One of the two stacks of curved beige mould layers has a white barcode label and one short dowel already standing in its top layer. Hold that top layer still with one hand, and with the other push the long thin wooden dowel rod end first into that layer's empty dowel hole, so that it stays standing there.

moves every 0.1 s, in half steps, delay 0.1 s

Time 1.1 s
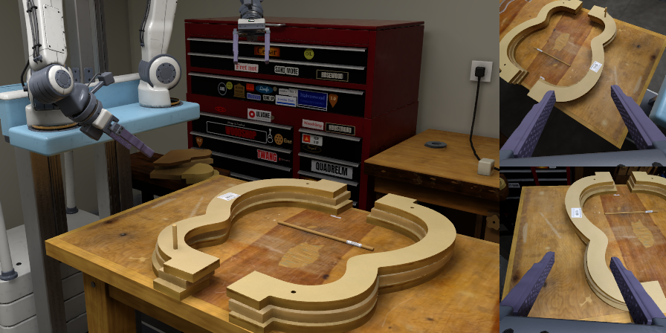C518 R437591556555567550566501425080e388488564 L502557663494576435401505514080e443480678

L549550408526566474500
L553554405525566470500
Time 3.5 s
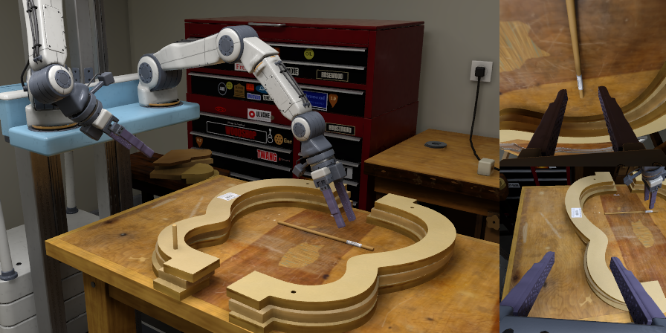C518 R437591556555567550566501425080e388488564 L559643564537588471561500579044e492541620

L508532492
hold
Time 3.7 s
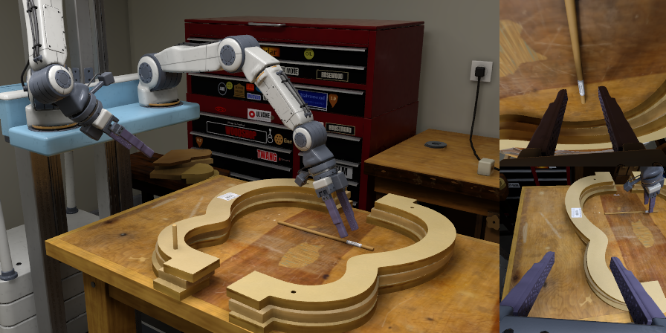C518 R437591556555567550566501425080e388488564 L560647563538588471561500579044e492545620

hold
hold
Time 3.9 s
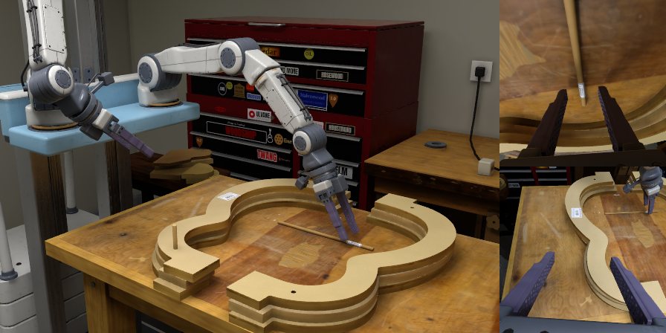C518 R437591556555567550567501425080e388488564 L560647563538587471561500579044e492545620

L500500500500500500495
L500502500
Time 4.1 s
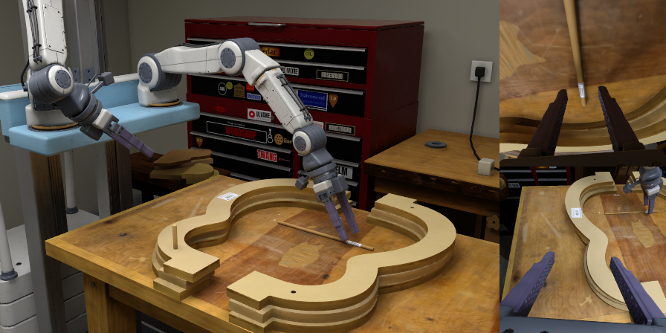C518 R437591556555567550567501425080e388488564 L560647563539587471561500579039e492546620

L500506500500500500496
L500510500
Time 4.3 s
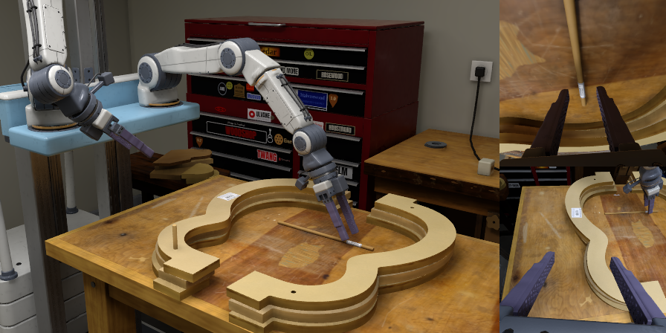C518 R437591556555567550567501425080e388488564 L560648563538587471561500579035e492546620

L498510499500500500496
L498512499
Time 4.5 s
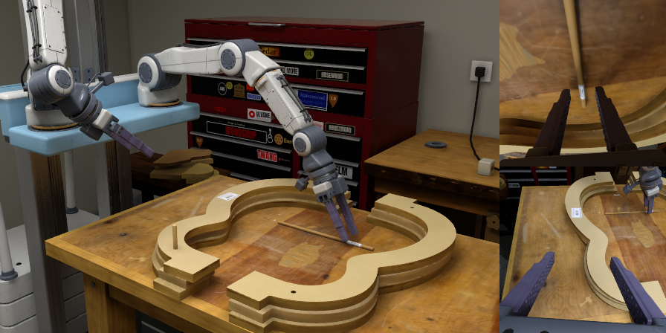C518 R437591556555567550567501425080e388488564 L560649563538587471561500579031e493547619

L498510499500500500495
L500512500
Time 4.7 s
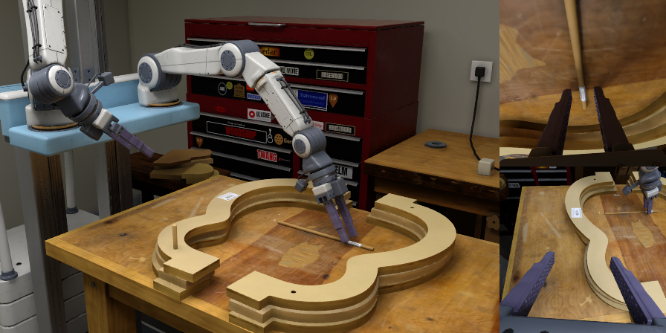C518 R437591556555567550567501425080e388488564 L559650563538588471561500579026e493547619

L500510500500500500496
L500510500
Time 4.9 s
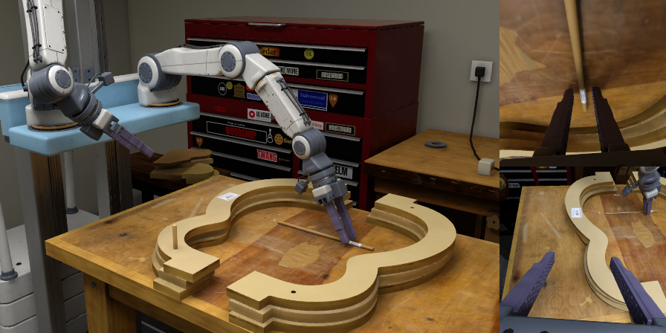C518 R437591556555567550567501425080e388488564 L559651563538588471561500579022e493548619

L500508500
L500508500
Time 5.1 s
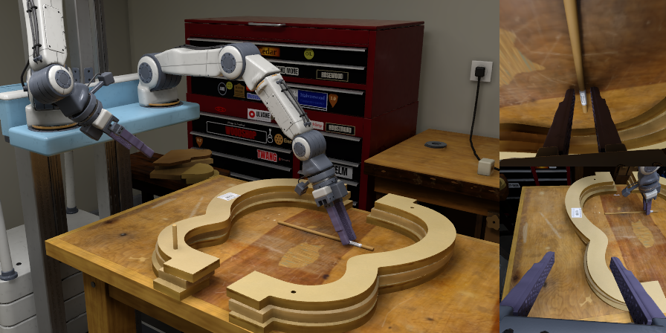C518 R437591556555567550567501425080e388488564 L559651563538588471561500579022e493549619

L500508500
L500500500
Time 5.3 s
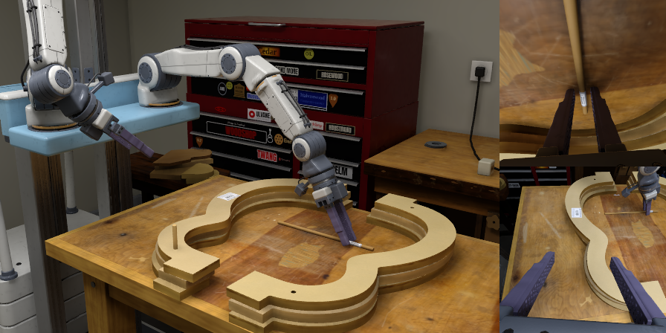C518 R437591556555567550567501425080e388488564 L559652563538587470561500579022e493549619

hold
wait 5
L500498500500500500478
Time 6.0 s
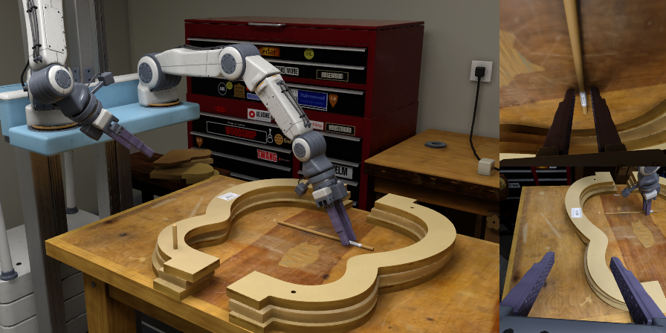C518 R437591556555567550567501425080e388488564 L559652563538588471561500579022e493549619

hold
hold
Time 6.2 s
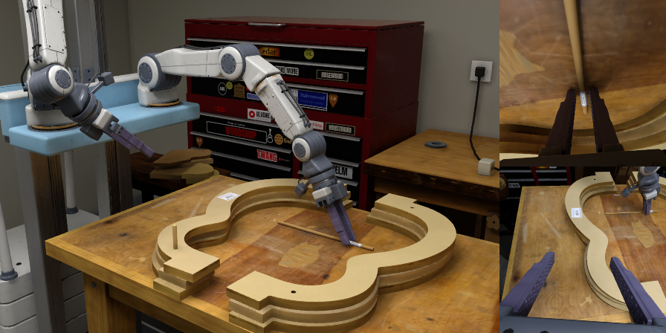C518 R437591556555567550567501425080e388488564 L559652563538588471561500579007e493549619

hold
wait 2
R507502511500496500500 L501486502
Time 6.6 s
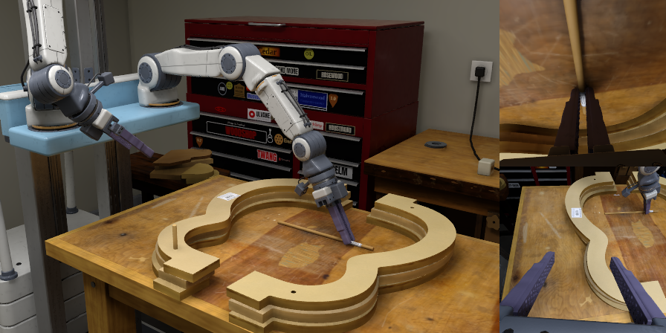C518 R437591556555567550567501425080e388488564 L559651563538588471561500579007e493549619

R519506524502488499500 L499470504500498500500
R538512550501478502500 L499438511499492504500
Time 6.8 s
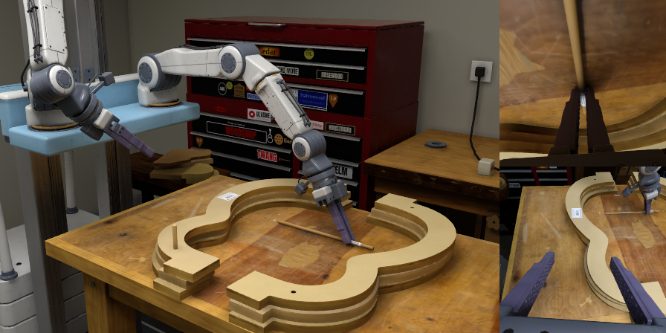C518 R438591558554567551568501427080e389489564 L559650563538587471561500579007e493547619

R554518570501472502500 L497412519496484509500
R567522585497470503500 L494402531495472520500
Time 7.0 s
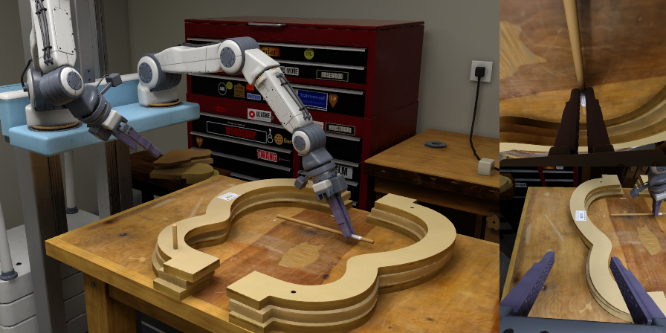C518 R442593563549567556574502432080e393489565 L559643564538588471558501581007e492541620

R573526592494470502500 L491406542493460529500
R575528593490472501500 L488418549493454535500
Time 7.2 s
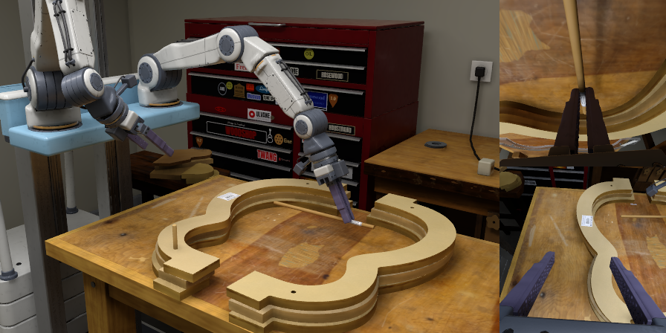C518 R448595570544568559579501439080e398490566 L559635567535590473550507587007e491535623

R577528593487474499490 L488428555494452537500
R577528593485476498500 L485438560492452539500
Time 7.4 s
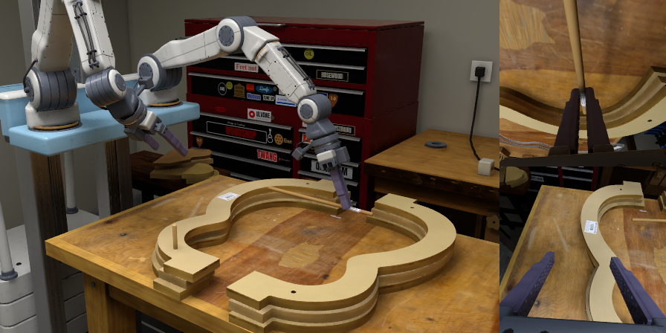C518 R455597578539570560584500446072e403491569 L558629572529593476536513592007e491530626

R579528592484476496486 L484446562493452541500
R579528592484478494500 L485452566493452541500
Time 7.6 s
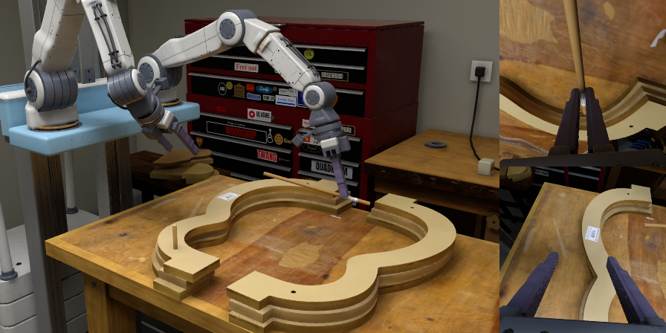C518 R461600586535573559588497452058e409491573 L556624577521595477521519596007e492526629

R579530592483480492487 L485458566493452541500
R581532590483484492500 L484462569493454541500
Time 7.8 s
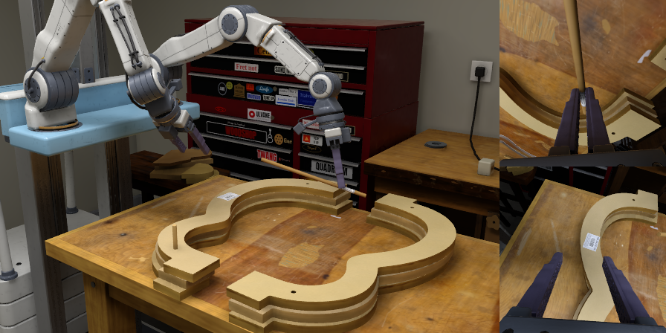C518 R468602594532575558591493458045e414492577 L555620582513597477505522597007e493524633

R581534590481486493488 L482468569493454543500
R582536589481488493500 L484472571493456543500
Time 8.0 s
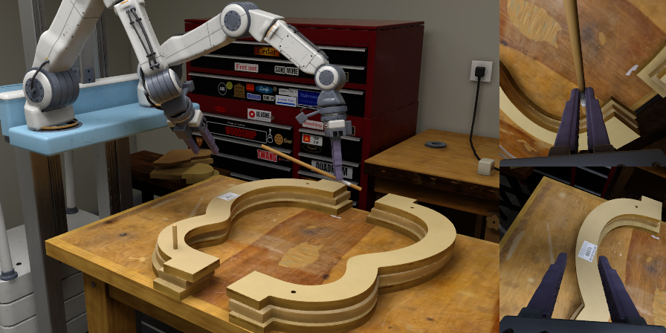C518 R475605601531577556592490463033e418494581 L554617588504597476489524596007e494523637

R581538590483492490487 L484474571491456544500
R580542588483494490500 L484478571492458546500
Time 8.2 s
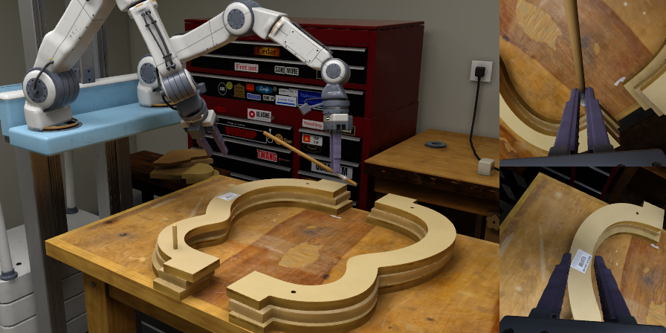C518 R481608609531579552593486466020e423496586 L553615594495596474473524593007e496522641

R581544584483498490489 L482482569490458546500
R580550582481502491500 L484486569490458546500
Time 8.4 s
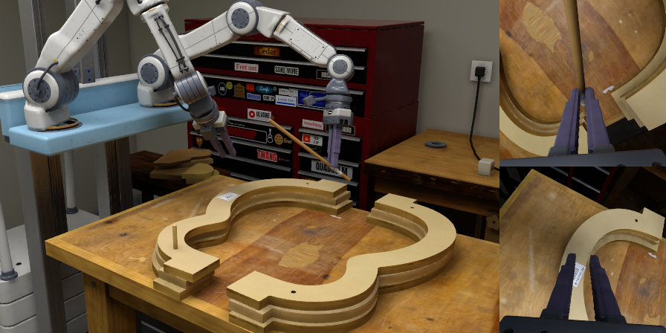C518 R488612616532581549593482468008e428499591 L551613600486594470459522589007e499523645

R577558578479506493493 L483490567490460546500
R572568574480506495500 L484492564488460547500
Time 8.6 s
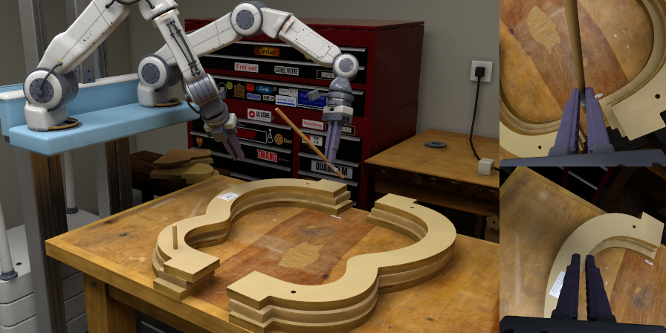C518 R495617623535583544592478469000e432502597 L550612606478591465446518582007e501524649

R564576566484506496500 L484494562487462549500
R549578551489504497500 L486496562487462549500
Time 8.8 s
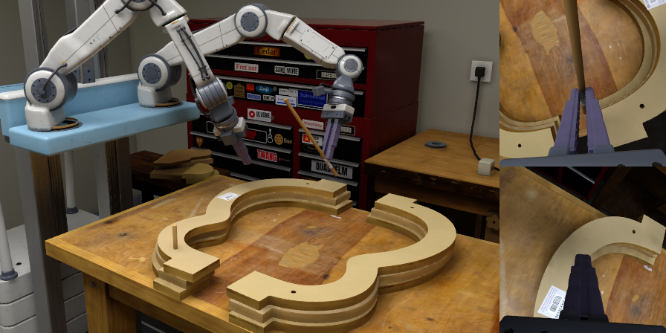C518 R500623629536585539592476469000e437507602 L548612611470586459435513575007e504526654

R534574534 L485498560485464550500
R519558518 L485502558483466550500
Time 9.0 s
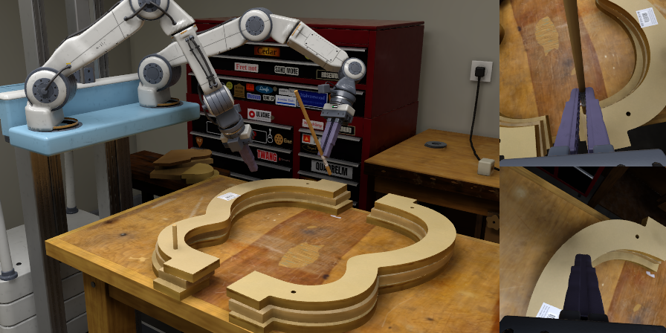C518 R503629633537586537591474468000e441513606 L547612616462579452426505567007e506529659

R510542508 L486506556481468551500
R505528503 L488508555481470551500
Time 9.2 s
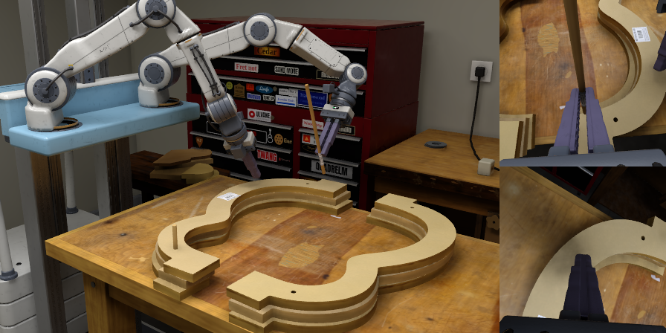C518 R505633634537586536591474468000e443516607 L546612621456571444420497559007e509534664

R502522499 L490512553480472549500
R502516499 L490520553481476545500
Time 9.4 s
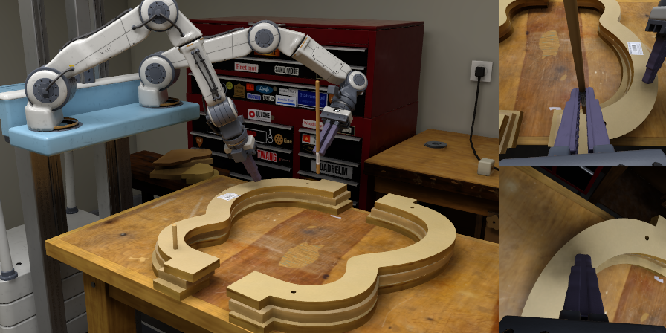C518 R505635634537585536591474468000e444517607 L545613625452561436416488553007e511540669

R500516500 L491528550485480535500
R500512500 L493530541490486524500
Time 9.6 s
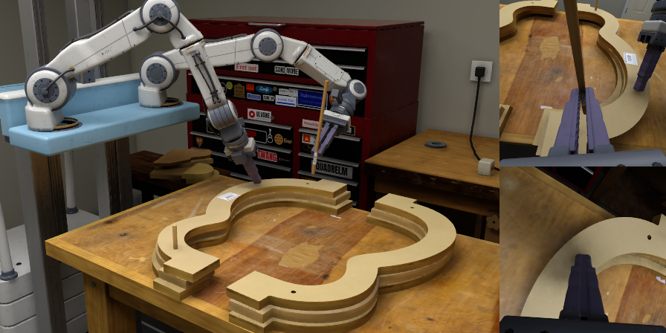C518 R505637634537585536591474468000e445519607 L544615630450551430414481548007e513546674

L495526528
R500508500 L498518515
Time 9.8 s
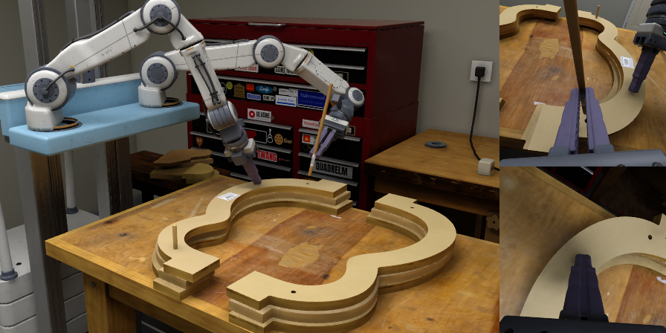C518 R505637634537585536591474468000e445519607 L544617633450548428414478546007e513549676

hold
hold
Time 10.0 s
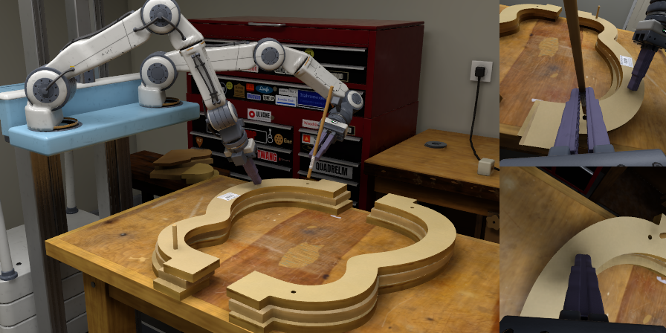C518 R505637634537585537591474468000e445519607 L544618633450547428414478546007e513550677

L501500502
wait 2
L500502500
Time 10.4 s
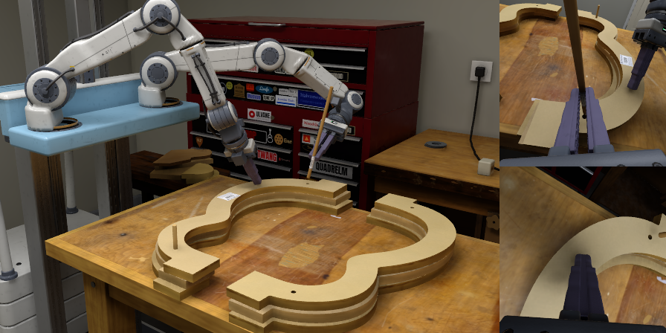C518 R505637634537585537591474468000e445519607 L544618634450547428414478546007e513550677

L498506501
L498510501
L497514503
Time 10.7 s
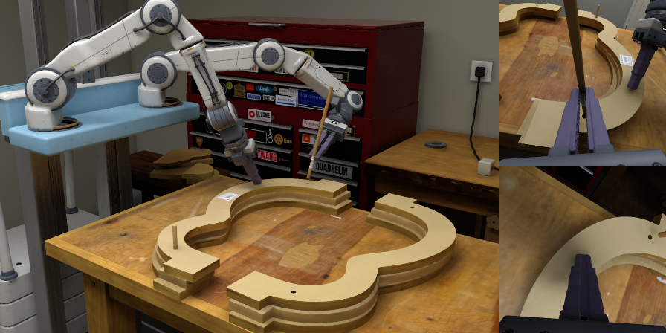C518 R505637634537585537591474468000e445519607 L544619634450547428414478546007e513551677

L499514502
L499514502
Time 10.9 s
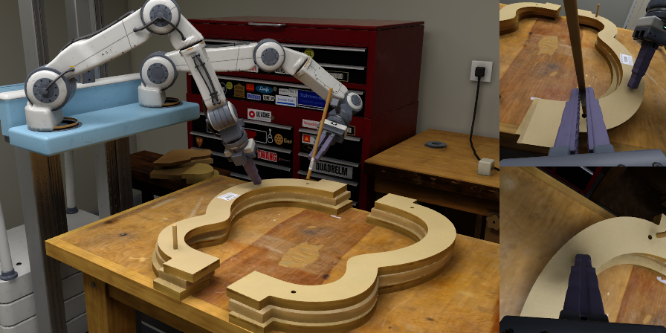C518 R505637634537585537591474468000e445519607 L543620634450547428414478546007e513551677

L500514500
L500514500
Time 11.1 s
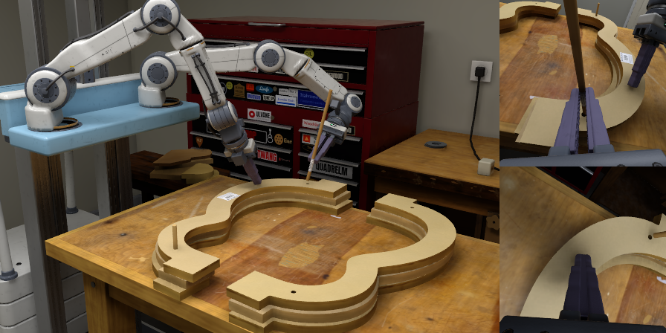C518 R505637634537585537591474468000e445519607 L543621634450547428414478546007e514552677

L502512499
L504508499
